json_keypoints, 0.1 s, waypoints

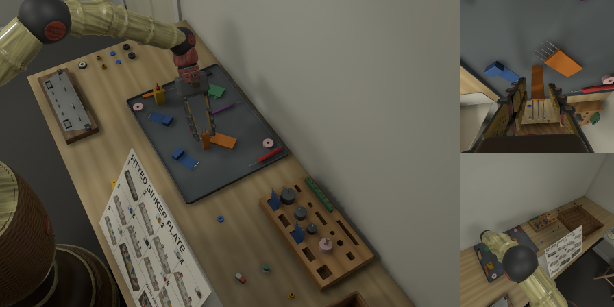R 716 143 77, 8 -60 -79, 99 13 0, 39. Base. Camera 609 -743 1196, 12 57 -81, 98 -22 -1
{"arm": {"points": [706.3, 215.9, 171.9, 686.4, 139.5, 76.7, 745.1, 147.2, 76.7]}, "base": [0.0, 0.0, 0.000]}

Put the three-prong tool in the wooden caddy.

{"arm": {"points": [712.0, 169.8, 198.6, 686.7, 135.0, 82.8, 745.3, 142.8, 82.7]}, "base": [-0.3, 0.8, 0.000]}
